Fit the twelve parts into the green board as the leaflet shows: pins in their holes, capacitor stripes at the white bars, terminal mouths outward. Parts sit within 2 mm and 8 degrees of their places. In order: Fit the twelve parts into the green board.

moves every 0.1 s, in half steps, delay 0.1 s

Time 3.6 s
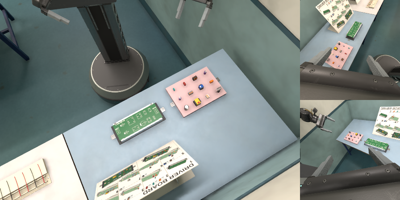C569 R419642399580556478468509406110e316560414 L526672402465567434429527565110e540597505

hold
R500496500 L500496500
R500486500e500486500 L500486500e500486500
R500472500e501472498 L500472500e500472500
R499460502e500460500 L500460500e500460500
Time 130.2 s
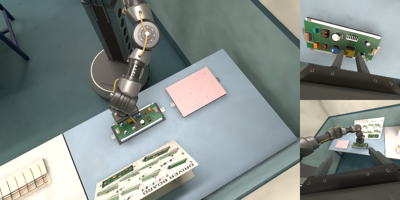C569 R390605397568556453438509422110e298523446 L456737319500600500412500452037e484647367

L490418520500500500540e538440488
L489432526502500501540e531450491
L487446525502500501540e521458492
L490466520503500499533e512472496
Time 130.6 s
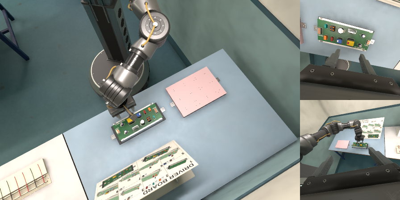C569 R390605397568556453438509422110e298523445 L454721322500600499412499452067e492636366

L493480515e507482497
Le504488498
L499498502
hold
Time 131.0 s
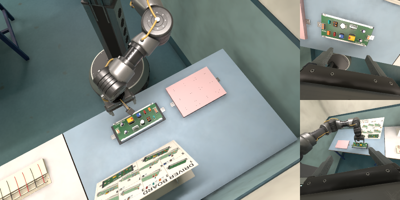C569 R390605397568556453438509422110e298523445 L452716326500600500412500453100e494632365

hold
hold
hold
hold
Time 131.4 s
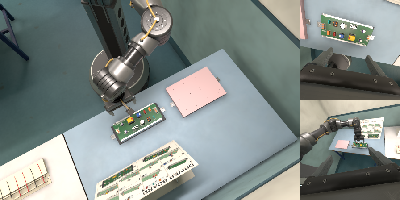C569 R390605397568556453438509422110e298523445 L453716326500600500412500452100e494632365

hold
hold
hold
hold
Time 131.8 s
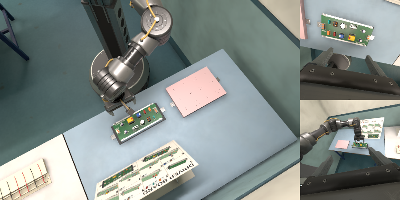C569 R390605397568556453438509422110e298523445 L452716325500600500412500452100e494632365

done
